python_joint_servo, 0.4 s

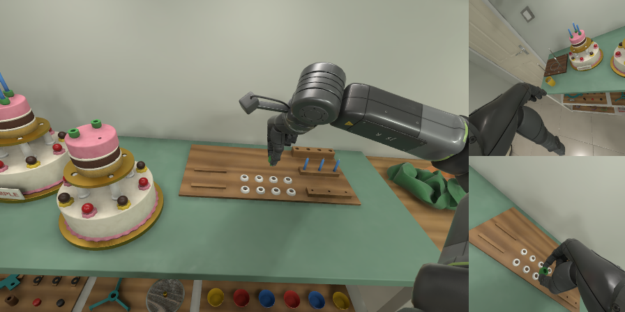R joints 143 81 -116 124 -109 90 -109, 431 -395 161, -1 0 -100, 86 -51 0, 5, tips 15 33 124, 16 60 126, 7 45 65, -10 41 58, -22 41 52. L joints 149 65 -98 94 96 -94 28, 461 372 356, 0 0 -100, -100 0 0, 96, tips 15 12 123, 21 -106 124, 4 -106 125, -13 -107 122, -28 -104 102. Torso joints 197. Base. Head -35 30. Camera 139 -52 476, 63 -50 -59, -57 -82 8
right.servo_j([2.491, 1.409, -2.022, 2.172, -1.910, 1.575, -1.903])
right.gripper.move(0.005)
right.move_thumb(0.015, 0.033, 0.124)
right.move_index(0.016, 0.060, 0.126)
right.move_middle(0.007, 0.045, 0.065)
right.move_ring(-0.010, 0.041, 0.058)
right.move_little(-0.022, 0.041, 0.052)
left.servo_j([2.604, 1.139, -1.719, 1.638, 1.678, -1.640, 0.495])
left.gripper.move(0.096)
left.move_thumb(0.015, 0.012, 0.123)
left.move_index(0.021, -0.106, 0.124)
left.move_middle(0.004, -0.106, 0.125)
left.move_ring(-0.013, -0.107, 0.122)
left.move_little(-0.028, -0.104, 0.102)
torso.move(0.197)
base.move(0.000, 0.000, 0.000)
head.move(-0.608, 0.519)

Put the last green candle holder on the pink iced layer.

right.servo_j([2.465, 1.058, -1.969, 2.035, -1.727, 1.389, -1.970])
right.gripper.move(0.000)
right.move_thumb(0.015, 0.040, 0.122)
right.move_index(0.017, 0.052, 0.123)
right.move_middle(0.007, 0.045, 0.064)
right.move_ring(-0.011, 0.041, 0.057)
right.move_little(-0.021, 0.041, 0.052)
